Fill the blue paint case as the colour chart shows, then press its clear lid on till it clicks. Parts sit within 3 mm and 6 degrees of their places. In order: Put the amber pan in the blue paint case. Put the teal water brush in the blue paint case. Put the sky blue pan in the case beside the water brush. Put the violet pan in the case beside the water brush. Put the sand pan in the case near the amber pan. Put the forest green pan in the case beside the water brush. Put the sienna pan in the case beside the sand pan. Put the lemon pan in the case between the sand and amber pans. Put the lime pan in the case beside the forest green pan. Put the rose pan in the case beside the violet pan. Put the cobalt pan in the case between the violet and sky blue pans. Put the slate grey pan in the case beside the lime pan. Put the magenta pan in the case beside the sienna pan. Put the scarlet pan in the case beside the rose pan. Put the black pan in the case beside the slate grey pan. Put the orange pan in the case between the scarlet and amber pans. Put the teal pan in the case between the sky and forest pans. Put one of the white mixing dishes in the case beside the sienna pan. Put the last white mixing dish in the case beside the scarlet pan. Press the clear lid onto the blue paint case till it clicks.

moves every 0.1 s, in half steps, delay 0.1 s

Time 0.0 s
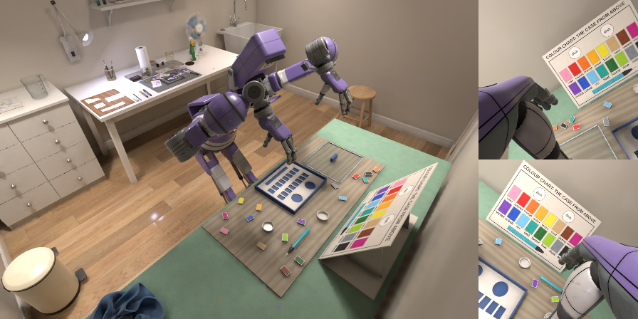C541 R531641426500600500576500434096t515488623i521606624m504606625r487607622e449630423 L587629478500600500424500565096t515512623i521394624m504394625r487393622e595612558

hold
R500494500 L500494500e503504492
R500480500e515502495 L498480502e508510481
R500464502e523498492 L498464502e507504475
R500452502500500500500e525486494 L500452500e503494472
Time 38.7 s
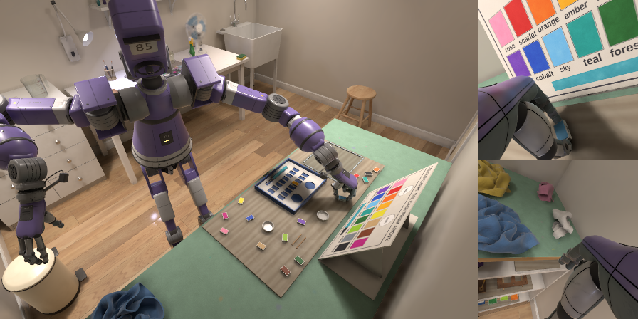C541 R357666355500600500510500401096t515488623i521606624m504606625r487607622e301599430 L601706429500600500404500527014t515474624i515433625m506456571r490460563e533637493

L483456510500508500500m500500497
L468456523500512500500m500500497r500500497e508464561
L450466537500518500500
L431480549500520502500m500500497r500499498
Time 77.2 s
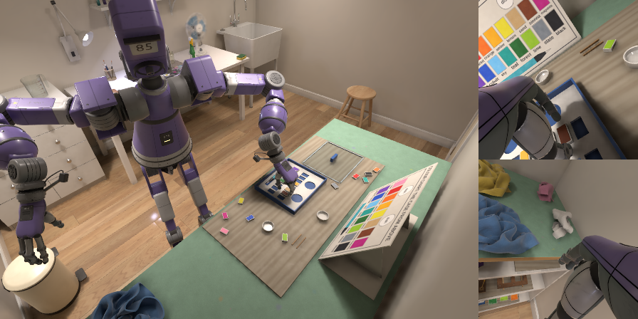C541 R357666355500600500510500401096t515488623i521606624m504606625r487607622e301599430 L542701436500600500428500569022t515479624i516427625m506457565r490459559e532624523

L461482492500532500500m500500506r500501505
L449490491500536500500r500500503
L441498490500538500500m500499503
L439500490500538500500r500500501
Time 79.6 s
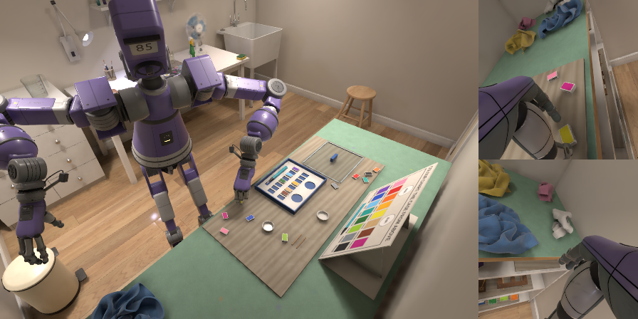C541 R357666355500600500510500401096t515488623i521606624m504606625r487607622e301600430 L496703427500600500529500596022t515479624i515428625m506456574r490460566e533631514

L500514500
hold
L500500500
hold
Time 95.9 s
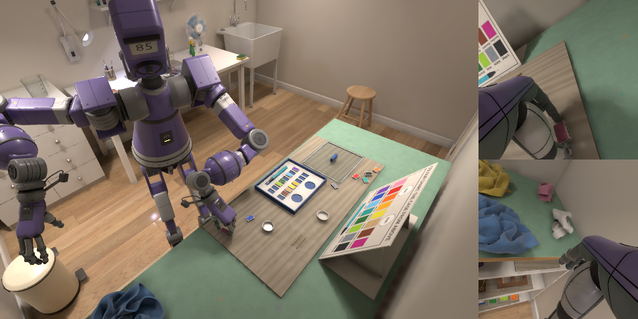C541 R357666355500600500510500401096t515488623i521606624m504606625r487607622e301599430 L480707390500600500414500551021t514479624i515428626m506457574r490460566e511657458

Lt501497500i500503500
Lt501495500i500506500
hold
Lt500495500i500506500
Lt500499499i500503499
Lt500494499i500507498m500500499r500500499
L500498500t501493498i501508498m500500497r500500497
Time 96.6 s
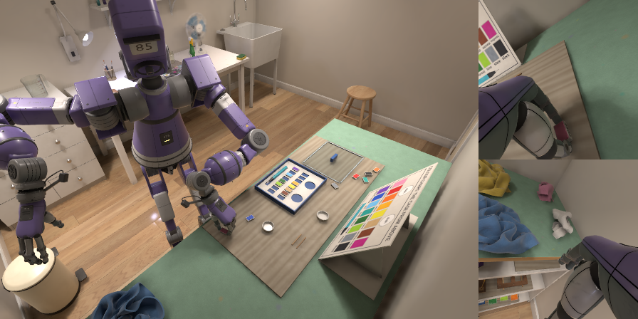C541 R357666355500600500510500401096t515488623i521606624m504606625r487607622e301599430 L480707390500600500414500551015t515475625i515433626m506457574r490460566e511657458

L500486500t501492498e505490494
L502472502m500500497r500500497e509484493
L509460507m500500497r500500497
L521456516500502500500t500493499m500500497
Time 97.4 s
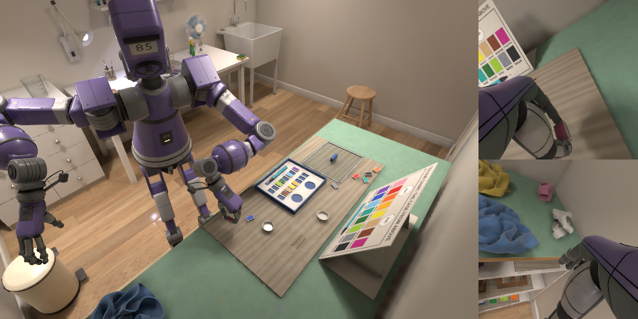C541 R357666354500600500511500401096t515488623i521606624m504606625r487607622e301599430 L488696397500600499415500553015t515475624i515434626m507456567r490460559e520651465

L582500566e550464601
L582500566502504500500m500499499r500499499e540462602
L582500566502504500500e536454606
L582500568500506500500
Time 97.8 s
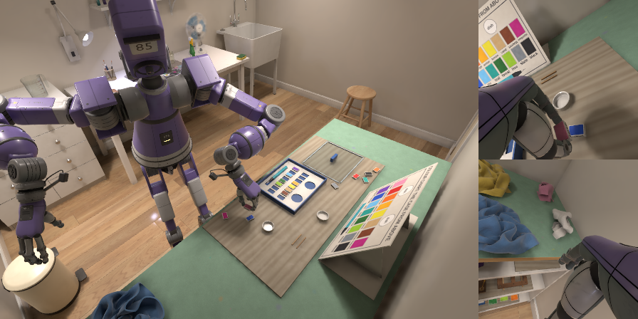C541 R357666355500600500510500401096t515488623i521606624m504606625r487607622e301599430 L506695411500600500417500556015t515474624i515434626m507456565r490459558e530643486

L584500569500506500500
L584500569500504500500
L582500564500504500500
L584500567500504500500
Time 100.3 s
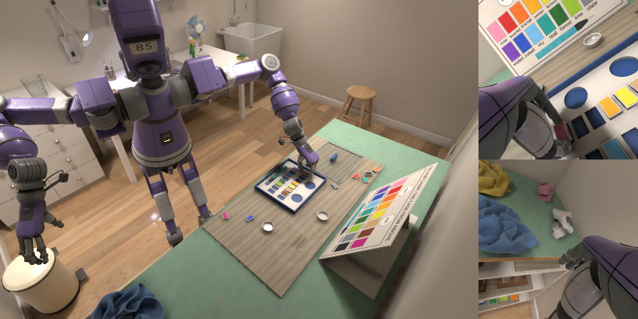C541 R357666355500600500510500401096t515488623i521606624m504606625r487607622e301599430 L570704464500600500426500567015t515474624i515434626m507455565r490458557e527611535

hold
hold
hold
Lt500496499i500504499
Lt499500500i500501500
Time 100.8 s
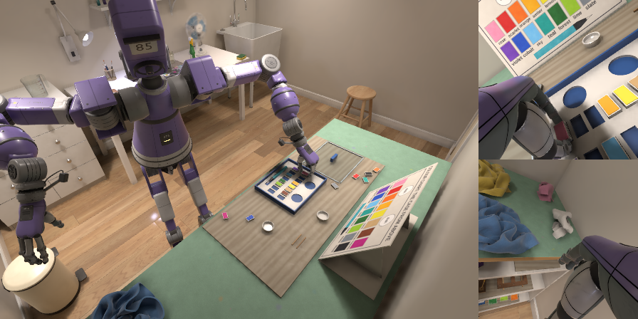C541 R357666355500600500510500401096t515488623i521606624m504606625r487607622e301599430 L570705464500600500426500568015t515474624i515434626m507455565r490458557e527611535

Lt500501500i500499500
Lt500502500i500498500
Lt500502500i500497500
Lt500503500i500497500
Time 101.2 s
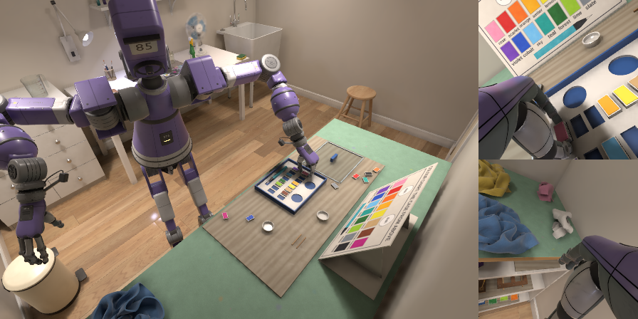C541 R357666355500600500510500401096t515488623i521606624m504606625r487607622e301599430 L570705464500600500426500568018t515476624i515432626m507455565r490458557e527611535

Li500496500m500500501r500500501
Lt500501500i500498500m500501505r500501505
Lm500501507
Lm500501507r500501506
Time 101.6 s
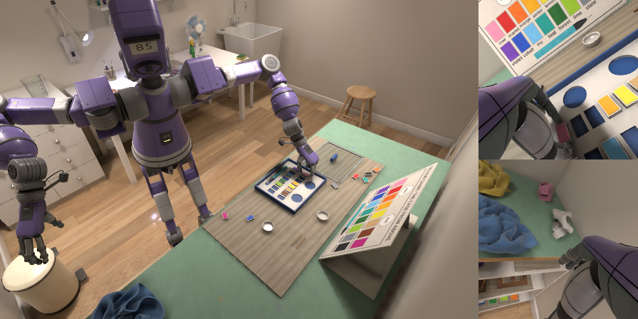C541 R357666355500600500510500401096t515488623i521606624m504606625r487607622e301599430 L570705464500600500426500568022t514479624i515428626m507456567r490459560e527611535

L500496500r500501504
L500486500
L494476495500496500500m500500502r500500502
L487470489500486500500
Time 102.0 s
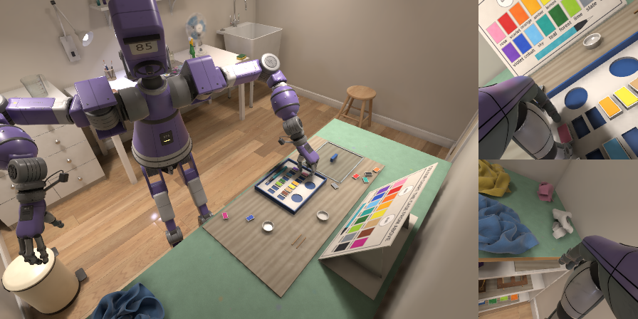C541 R357666355500600500510500401096t515488623i521606624m504606625r487607622e301599430 L570703464500600500426500567021t514479624i515428626m507457573r490460565e527610535

L472472475500476502500
L458478462500468502500
L445488450500464500500
L434494439500462498500
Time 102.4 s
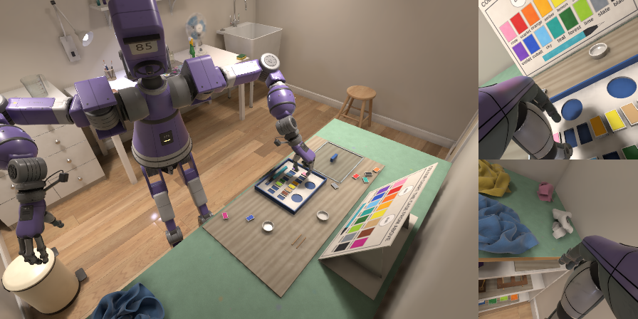C541 R357666355500600500510500401096t515488623i521606624m504606625r487607622e301599430 L562697458499600500414499551021t514479624i515428626m507457574r490460566e527610535

L428498435500464500500
L424500430500462500500e526562424
L424500432502462500500
L424500430502462500500
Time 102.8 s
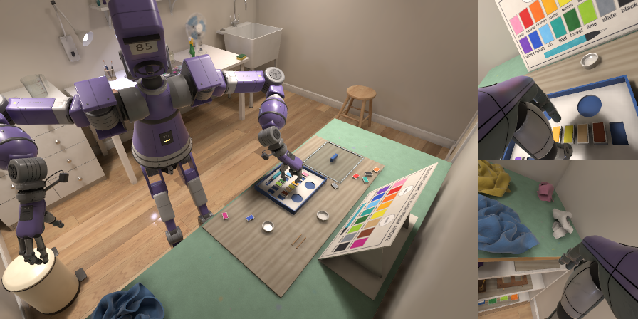C541 R357666355500600500510500401096t515488623i521606624m504606625r487607622e301599430 L545696441500600499402500522021t514479624i515428626m507457574r490460566e533625518

L424502432502462500500
L424502432500462500500
L422502432500462500500
L426502434502464500500e476548379
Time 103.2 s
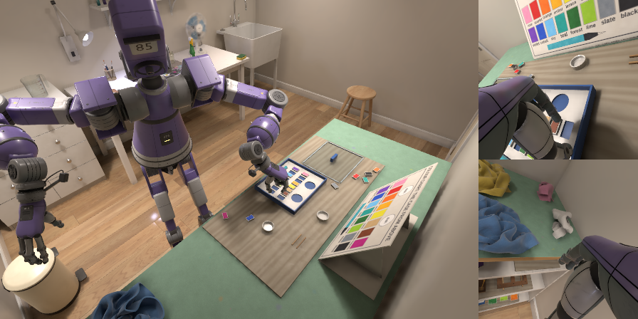C541 R357666355500600500510500401096t515488623i521606624m504606625r487607622e301599430 L531697429500600499400500497021t514479624i515428626m507457574r490460566e534636501

L422502432502462500500e475518371
L422500430502462500500e475478363
L432500437502464500500e472458373
L441502446500462500500e466462392
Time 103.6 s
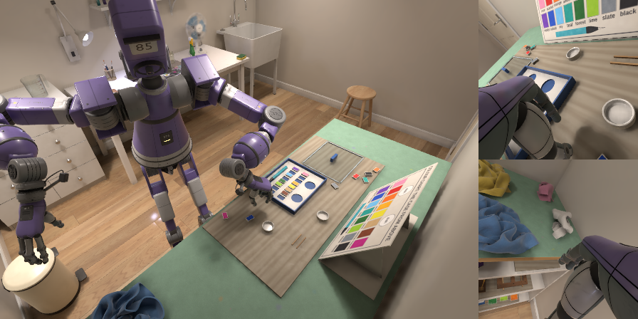C541 R357666354500600500510500401096t515488623i521606624m504606625r487607622e301599430 L514697414500600500405500469021t514479624i515428626m507457574r490460566e529640473

L454506459500466500500e466476420
L469510473500474502500e471486447
L481512484500482502500e483490468
L493512493e492492483
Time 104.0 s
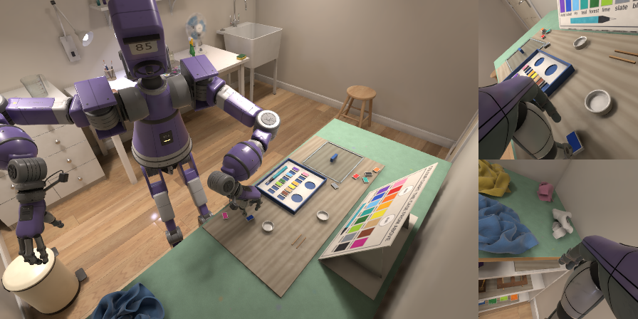C541 R357666355500600500510500401096t515488623i521606624m504606625r487607622e301599430 L505699406500600500415500448021t514479624i515428626m507457574r490460566e522634454

L498508498e499494494
hold
hold
hold
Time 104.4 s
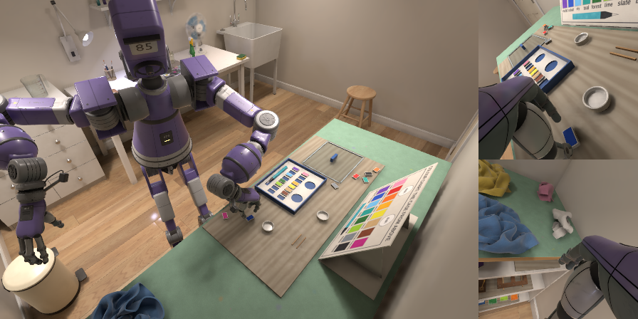C541 R357666355500600500510500401096t515488623i521606624m504606625r487607622e301599430 L505700405500600500415500447021t514479624i515428626m507457574r490460566e521633452

L500516500
L500532500
L500534500
L500524498
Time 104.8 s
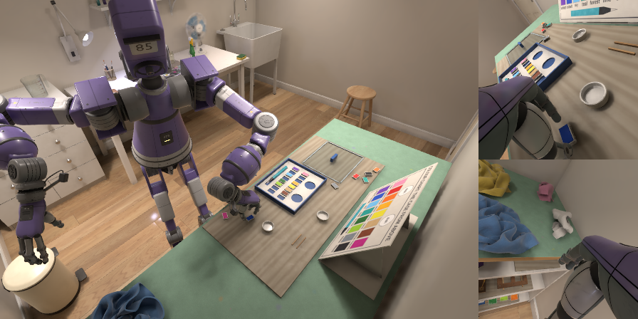C541 R357666355500600500510500401096t515488623i521606624m504606625r487607622e301599430 L505704405500600500415500447021t514479624i515428626m507457574r490460566e520635452

L500512500
L500504500
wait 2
Lt501497500i500504500
Lt501495500i500506500
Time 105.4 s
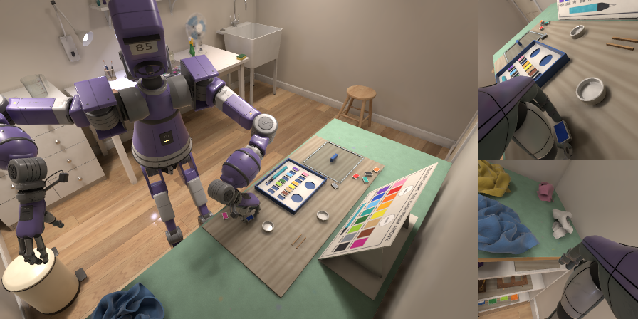C541 R357666355500600500510500401096t515488623i521606624m504606625r487607622e301599430 L505707405500600500415500447021t514479624i515428626m507457574r490460566e519637452

Li500506500
Lt500496500i500506500
Lt500498500i500504499
Lt500494499i501508498m500500498r500500498
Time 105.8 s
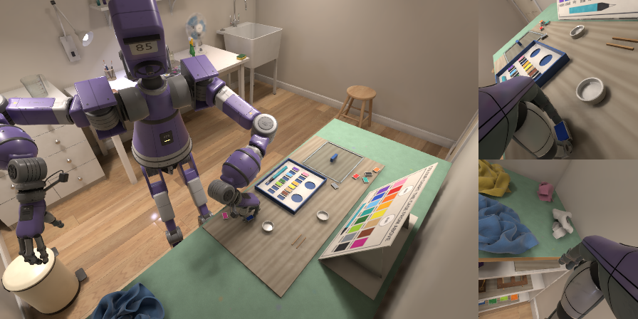C541 R357666355500600500510500401096t515488623i521606624m504606625r487607622e301599430 L505707405500600500415500447015t515475625i515433626m507457574r490460566e519636452

L500498500t500493498m500500497r500500497
L500488500t501490498i501509498
L502474502m500500497r500500497
L507460509500508500500t501491498m500500497r500500497
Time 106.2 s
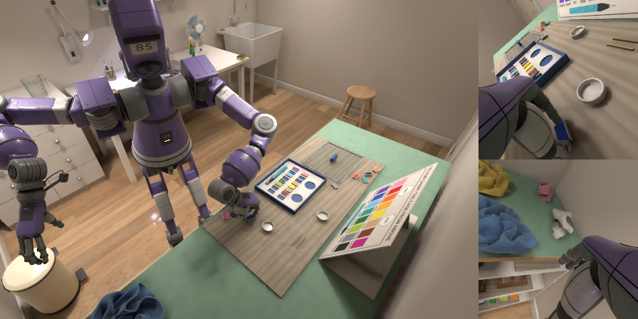C541 R357666355500600500510500401096t515488623i521606624m504606625r487607622e301599430 L505706405500600500415500447014t515475624i515434626m507457572r490460564e519636452

L514456519500518500500m500500497e528456519
L527462533500528500500m500500497r500500497e539442536
L539472548500536500500e546450559
L548486559500538500500m500500497r500499498e548466579
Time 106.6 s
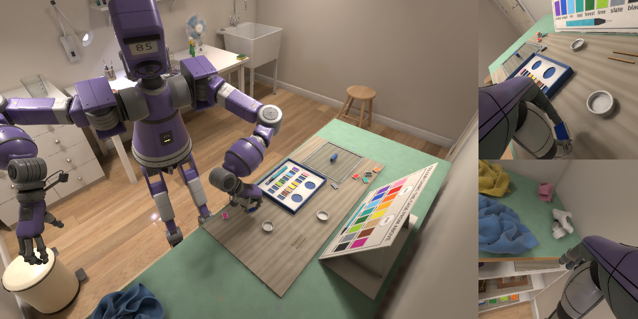C541 R357666354500600500510500401096t515488623i521606624m504606625r487607622e301599430 L508697409500600500409500458014t515474624i515434626m507457568r490460560e525628457

L557496570502538500500e547474597
L559500572502538500500e540476608
L559500572500538500500m499499498r500499499e532476620
L559502574500538500500e521486631
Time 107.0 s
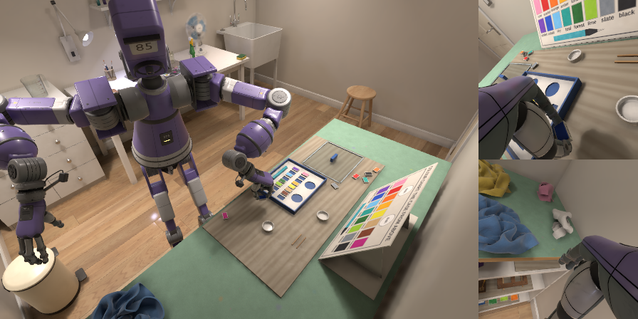C541 R357666355500600500510500401096t515488623i521606624m504606625r487607622e301599430 L520695423500600500401500485014t515474624i515434626m507457566r490459558e535621477

L561500572500538500500
L559500572500538500500
L559498572500538500500
L557500572500538500500
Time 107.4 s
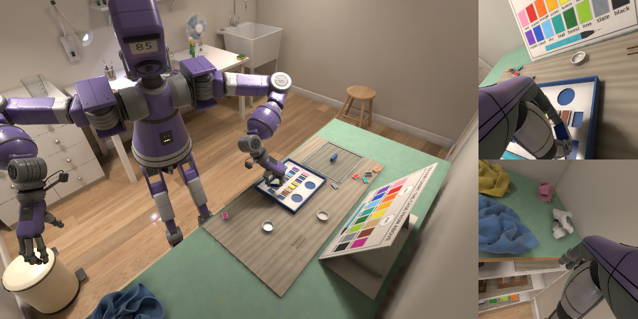C541 R357666355500600500510500401096t515488623i521606624m504606625r487607622e301599430 L533695439500600500401500515015t515474624i515434626m506456564r490458558e537618506

L559500572500538500500
L561500572498538498500
L557502570498538500500
L552506563500538500500e450494579
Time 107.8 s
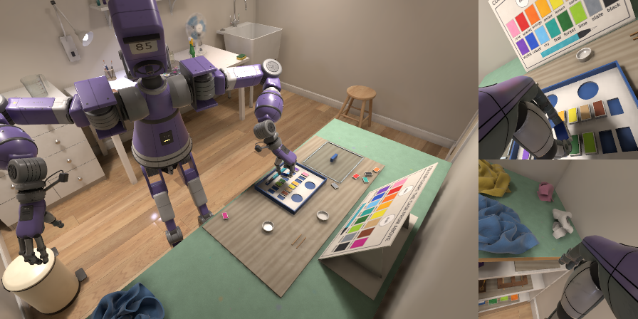C541 R357666355500600500510500401096t515488623i521606624m504606625r487607622e301599430 L547695457500600500411500545015t515474624i515434626m506456564r490458558e525614539

L545512555500538500500
L532520537498532500500
L522528526500524500500
L509528511500512500500
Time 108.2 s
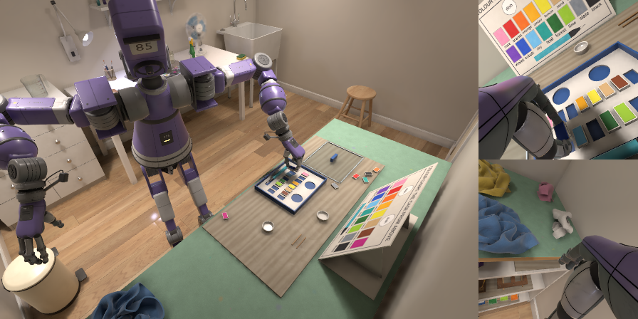C541 R357666355500600500510500401096t515488623i521606624m504606625r487607622e301599430 L555698467500600500424500565015t515474624i515434626m506456564r490458558e519613546

L502524502
L500514500
Lt500492499
hold
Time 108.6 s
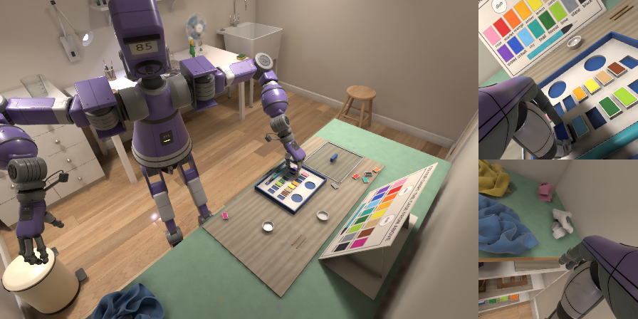C541 R357666355500600500510500401096t515488623i521606624m504606625r487607622e301599430 L556703468500600500428500569015t515474624i515434626m506456564r490458558e520613545

hold
L500504498500496500500
L500508498500494500500
L500508498500494500500
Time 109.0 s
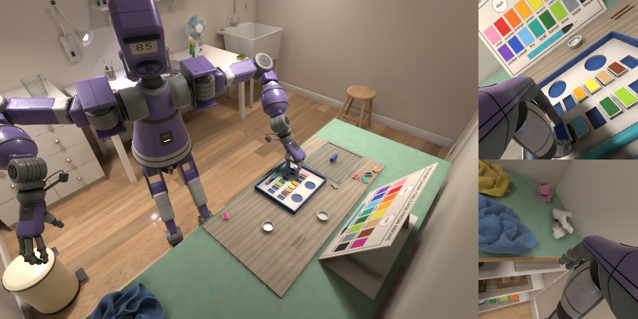C541 R357666355500600500510500401096t515488623i521606624m504606625r487607622e301599430 L556703468500600500427500568015t515475625i515434626m506456564r490458558e521613545

L500506500
L500504500
hold
hold
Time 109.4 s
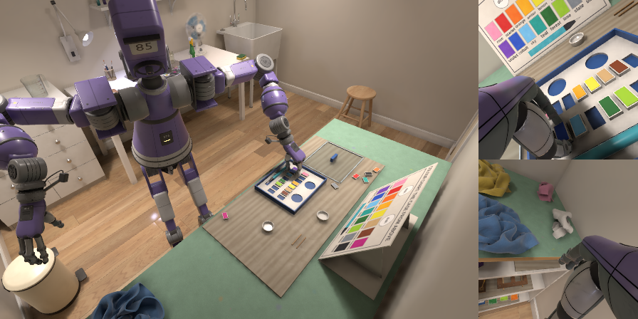C541 R357666355500600500510500401096t515488623i521606624m504606625r487607622e301599430 L556705468500600500425500566015t515475625i515434626m506456564r490458558e521614544

Lt500494499i501506499
Lt500498500i500502500
Lt500501500i500499500
Lt500501500i500499500
Lt500502500i500498500
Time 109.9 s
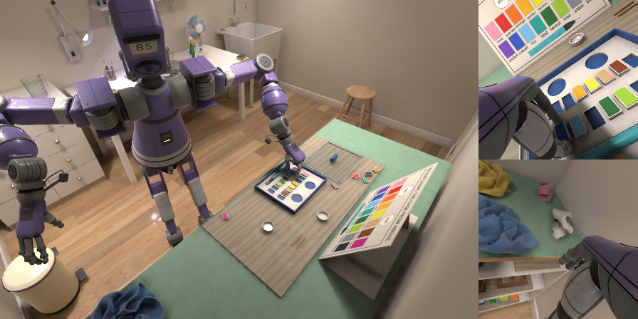C541 R357666355500600500510500401096t515488623i521606624m504606625r487607622e301599430 L556705468500600500425500566017t514476625i515433626m506456564r490458558e521614544

Lt500502500i500497500
Lt500505500i500494500m500500502r500500501
Lt501504499i500494499m500501505r500501504
Li500495499m500500506r500501505
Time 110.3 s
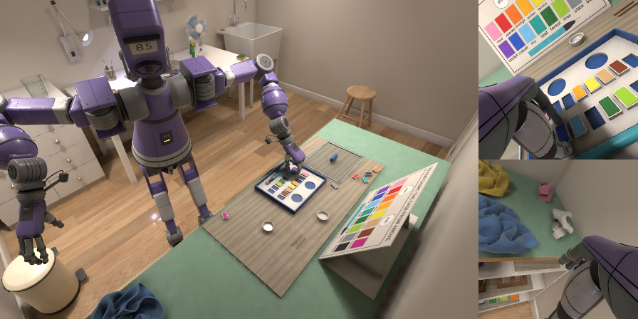C541 R357666355500600500510500401096t515488623i521606624m504606625r487607622e301599430 L556705468500600500425500566021t514479625i515429626m506456565r490458558e521614544

Lt500500499i500498500m500500506r500501505
L500496500t500498500i500501500m500500505r500501504
L500480500m500500502r500501503
L500464500m500500502
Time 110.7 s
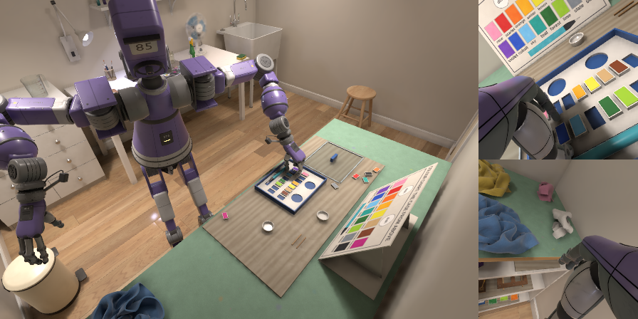C541 R357666355500600500510500401096t515488623i521606624m504606625r487607622e301599430 L556704468500600500425500566024t515480624i515426625m506456571r490459564e521614544

L498456502m500500502r500500501
L498458500r500500501
L500474500
hold
